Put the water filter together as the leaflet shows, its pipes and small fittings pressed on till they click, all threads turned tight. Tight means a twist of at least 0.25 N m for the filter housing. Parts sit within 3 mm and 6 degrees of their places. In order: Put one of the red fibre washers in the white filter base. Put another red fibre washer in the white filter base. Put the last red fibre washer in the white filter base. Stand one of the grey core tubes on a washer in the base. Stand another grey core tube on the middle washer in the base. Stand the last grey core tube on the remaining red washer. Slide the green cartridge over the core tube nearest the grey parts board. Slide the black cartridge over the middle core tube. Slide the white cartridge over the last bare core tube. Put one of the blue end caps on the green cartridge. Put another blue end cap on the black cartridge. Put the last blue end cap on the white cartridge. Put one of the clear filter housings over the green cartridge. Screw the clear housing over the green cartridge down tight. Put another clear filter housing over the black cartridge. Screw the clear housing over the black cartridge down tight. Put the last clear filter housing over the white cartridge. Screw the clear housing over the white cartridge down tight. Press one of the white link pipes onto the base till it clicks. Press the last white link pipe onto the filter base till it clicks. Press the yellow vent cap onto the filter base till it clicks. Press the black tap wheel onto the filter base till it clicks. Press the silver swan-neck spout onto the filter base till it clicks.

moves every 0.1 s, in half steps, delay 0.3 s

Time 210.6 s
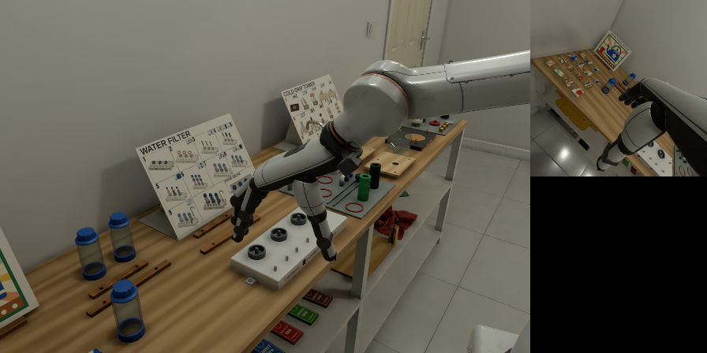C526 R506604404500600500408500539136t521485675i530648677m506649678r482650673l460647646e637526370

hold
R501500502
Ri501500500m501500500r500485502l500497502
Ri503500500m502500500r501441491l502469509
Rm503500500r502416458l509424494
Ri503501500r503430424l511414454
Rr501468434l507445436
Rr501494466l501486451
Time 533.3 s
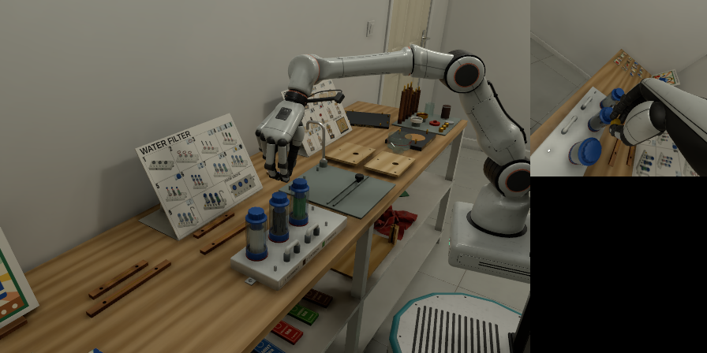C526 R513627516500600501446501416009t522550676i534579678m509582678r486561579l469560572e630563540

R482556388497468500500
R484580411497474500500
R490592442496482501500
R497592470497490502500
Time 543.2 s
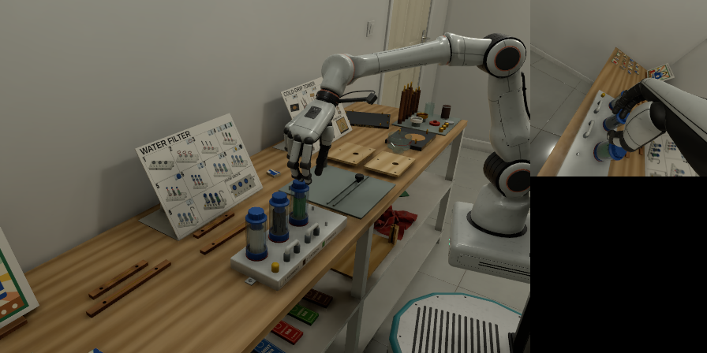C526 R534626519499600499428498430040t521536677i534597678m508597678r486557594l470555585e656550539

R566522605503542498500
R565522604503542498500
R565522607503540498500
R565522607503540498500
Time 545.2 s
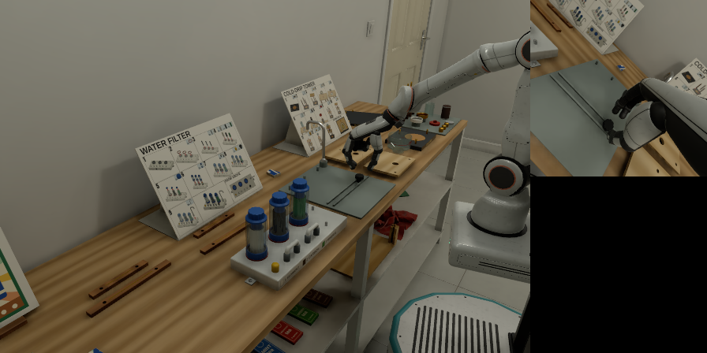C526 R589665611500600499407500537040t521536677i534597678m508597678r486557594l470555585e680547539

hold
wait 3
R499500498
hold
R499500498
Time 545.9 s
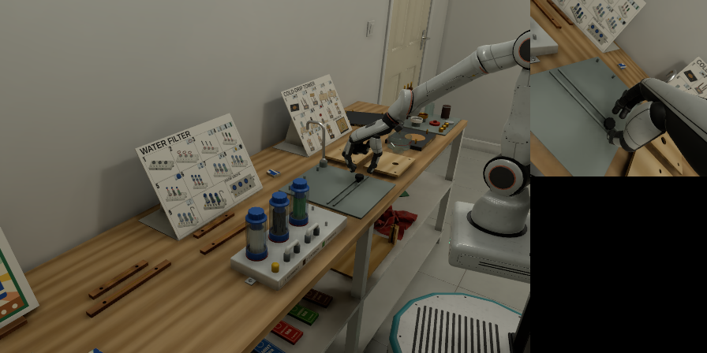C526 R589667612500600500407500537040t521536677i534597678m508597678r486557594l470555585e679547539

hold
hold
R498514497
R496528495
R498532497
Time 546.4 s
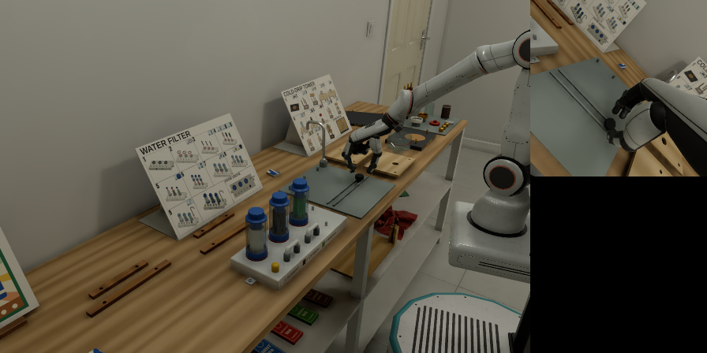C526 R589667611500600500407500537040t521536677i534597678m508597678r486557594l470555585e679547540

R502526499
R502516499500502500500
hold
hold
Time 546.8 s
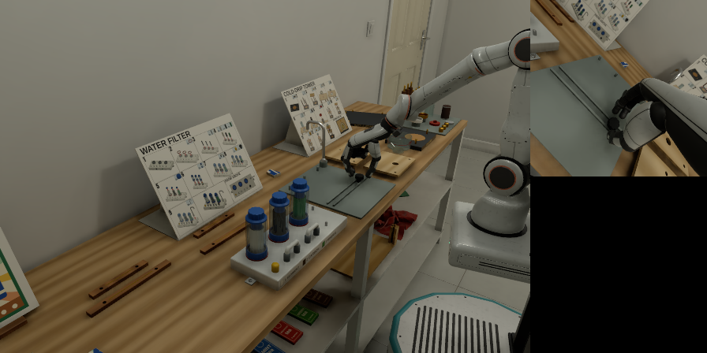C526 R588671611500600500407500537040t521536677i534597678m508597678r486557594l470555585e677547542

hold
Rt500506500i500495500m500496500
hold
Rt500506500i500495500m500496500
Rt500505500i500495500m501496500
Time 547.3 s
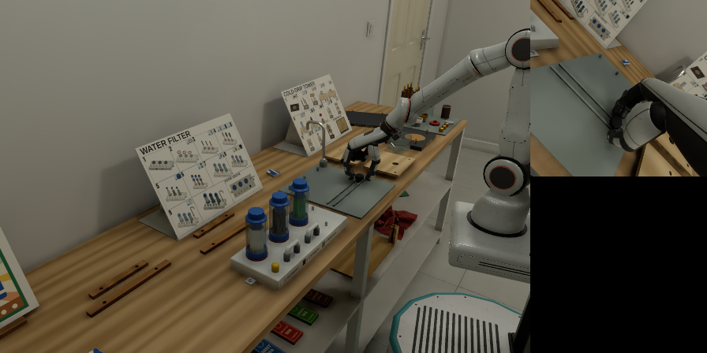C526 R588674611500600500407500538040t521536677i534597678m508597678r486557594l470555585e676547543

Rt500505500i500495500m501496500
Rt500500499i500495500m500495500
Ri500499499m500499500
Rt501513497i499495498m499496498r500501498l500500498
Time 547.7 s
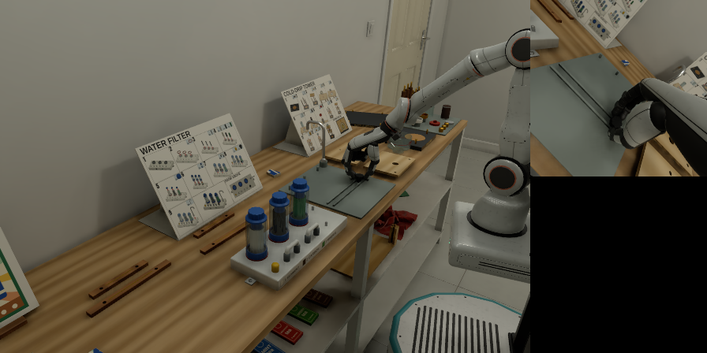C526 R588674611500600500407500538028t521542677i534591678m509592678r486557594l470555585e676547543

Rt502525493i498490497m499492496r500500496l501500496
Rt503532490i498486496m499487495r500500496
Ri498485496m500487495r500500496l501501496
Ri498485495r500500496l501501496
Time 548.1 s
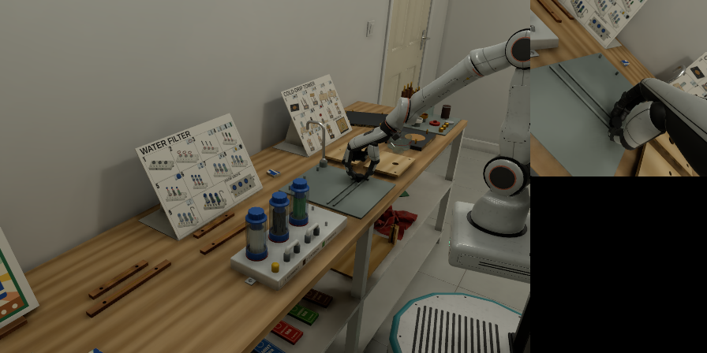C526 R588674611500600500407500538025t521543676i534588678m509589678r486557594l470555584e676547543

Rr500500496
Ri497486495r499501496l500501497
Rr499501496l500501497
R500490500
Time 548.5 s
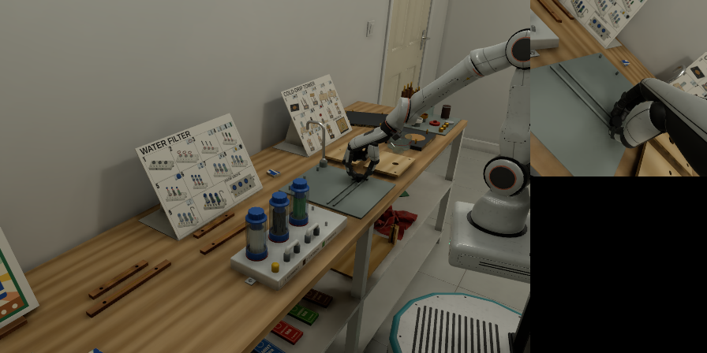C526 R588674611500600500407500538021t521546676i534587678m509589677r486557588l470556579e676547543

R499478498t504529490r500501496l500501497
R492466486501502502500
R483458468501506502500
R476464453500508500500r500502498l500501499
